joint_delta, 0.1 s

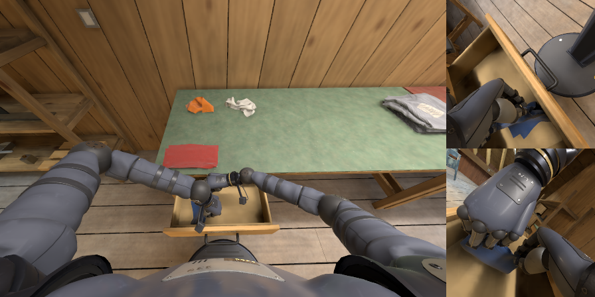R joints 34 23 -74 77 115 -34 -87, 405 80 758, -2 47 -88, -2 88 47, 0, tips 15 38 125, 20 52 126, 4 51 126, -13 47 122, -28 49 110. L joints 68 25 -120 112 51 -56 13, 300 78 758, -1 48 -88, -2 88 48, 0, tips 14 -41 125, 20 -53 126, 4 -52 125, -12 -48 122, -28 -49 109. Torso joints 749. Base. Head 0 52. Camera 125 0 1453, 62 0 -79, 0 -100 0

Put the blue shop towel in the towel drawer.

R493501509489506490483500t504535482i499478490m500490495r500499500l500501500 L490487502484495504502500t506464481i499520490m501509495r500501500l500499500 B500500500
